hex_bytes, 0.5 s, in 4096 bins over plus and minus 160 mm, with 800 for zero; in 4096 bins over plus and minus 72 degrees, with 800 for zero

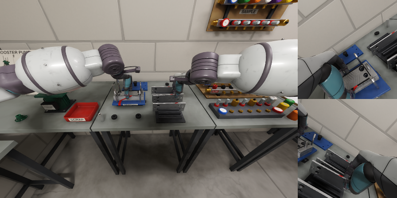R 156 321 469, 0 99 16, -2 -16 99, 0, tips 21 47 152, 29 67 154, 5 67 154. L -125 333 503, -1 100 0, 2 0 -100, 54, tips 21 -20 153, 30 -94 155, 6 -94 155. Base. Head -1 37. Camera 1228, 0 61 79, 100 0 0

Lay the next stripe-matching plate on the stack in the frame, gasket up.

8FA8A349D6FC7FB7FDFFF8008008008008008008008008008037FB6AF8008008007F37FE8738088017A08077FF7AF808800800800800800
